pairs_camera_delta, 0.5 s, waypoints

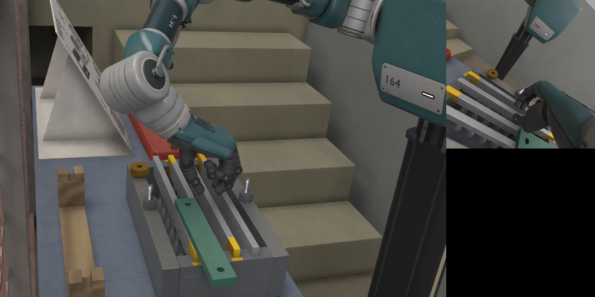R -23 58 899, 0 87 50, 96 -15 25, 14, tips 15 32 124, 24 61 126, 6 61 125, -10 41 64, -22 39 58. Base. Camera 549, 10 -90 -43

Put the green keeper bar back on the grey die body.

position x=+3 y=-24 z=-18 rotation rx=+0.4 ry=-7.6 rz=-3.4 grip=+33 thumb thumb_x=+0 thumb_y=-17 thumb_z=+0 index index_x=+0 index_y=+17 index_z=+0 middle middle_x=+0 middle_y=+15 middle_z=+0 ring ring_x=+0 ring_y=+0 ring_z=+1 little little_x=+1 little_y=-1 little_z=+1 | base forward=+0 left=+0 turn_left=+0.0
